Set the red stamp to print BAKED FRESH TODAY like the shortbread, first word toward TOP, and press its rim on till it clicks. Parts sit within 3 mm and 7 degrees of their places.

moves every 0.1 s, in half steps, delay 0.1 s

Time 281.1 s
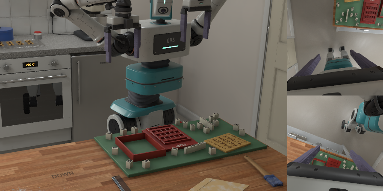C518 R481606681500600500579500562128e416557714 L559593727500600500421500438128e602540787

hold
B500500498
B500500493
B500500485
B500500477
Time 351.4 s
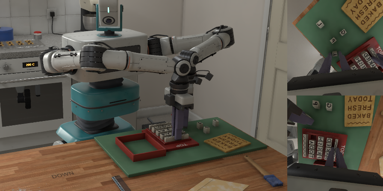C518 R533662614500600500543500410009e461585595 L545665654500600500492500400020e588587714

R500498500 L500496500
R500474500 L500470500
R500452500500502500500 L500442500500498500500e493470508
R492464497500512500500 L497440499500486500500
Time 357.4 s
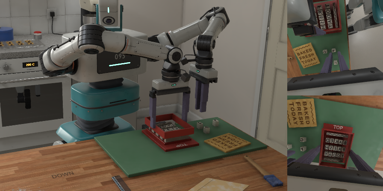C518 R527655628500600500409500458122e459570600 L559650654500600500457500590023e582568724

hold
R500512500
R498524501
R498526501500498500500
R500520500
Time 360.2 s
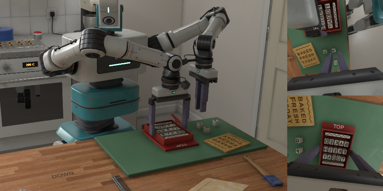C518 R527662628500600500410500457128e461573599 L560650654500600500457500590023e582568724

R497460499e489476506
R487450493
R472450485
R447460472
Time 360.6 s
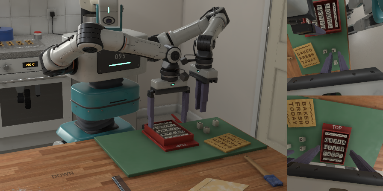C518 R524652626500600500410500457128e456567599 L560650654500600500457500590023e582568724

R426466458
R409468448
R402470448
R406470450
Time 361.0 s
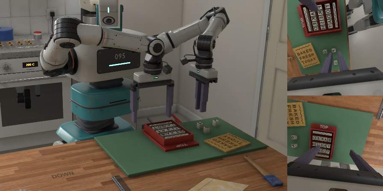C518 R505645616501600500410501457128e435564591 L560650654500600500457500590023e582568724

R417474454
R439484466
R462496479e462498497
R483500489
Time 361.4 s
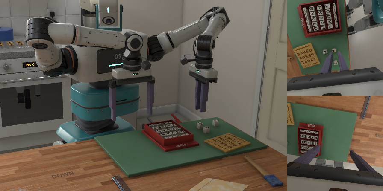C518 R491641609501600500410501457128e420564588 L559649654500600500457500590023e582568724

hold
hold
hold
hold
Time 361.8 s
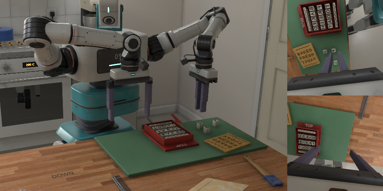C518 R490641608500600500410500457128e418563588 L560650654500600500457500590023e582568724

hold
hold
hold
hold
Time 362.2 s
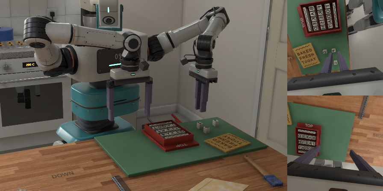C518 R490641608500600500410500457128e418563588 L560650654500600500457500590023e582568724

hold
hold
hold
hold
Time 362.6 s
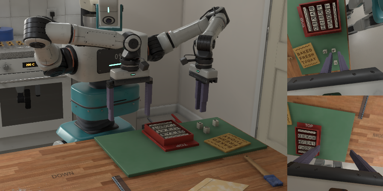C518 R490641608500600500410500457128e418563588 L560650654500600500457500590023e582568724

done
